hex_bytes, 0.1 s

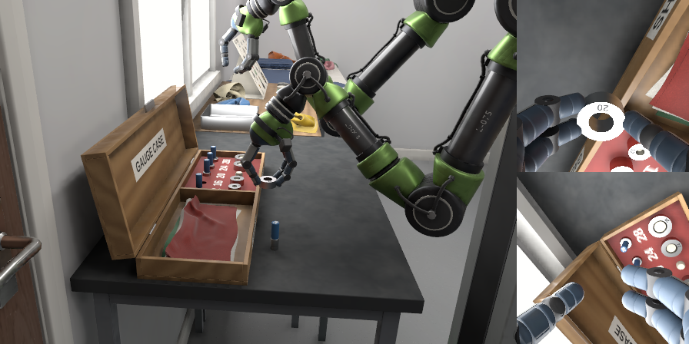R -62 179 1242, -32 95 2, 81 28 -52, 30, tips 0 -24 145, 12 23 146, -12 23 147. L 31 375 923, -3 99 13, -96 0 -27, 29, tips 0 24 145, 12 -22 146, -12 -23 147. Base. Camera 464, 1 36 93, 100 -3 0

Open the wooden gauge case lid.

86C7E77FE801807827C2B80080080080080080080080080073D81F81F8137FC843E29800800800800800800800800800800800800
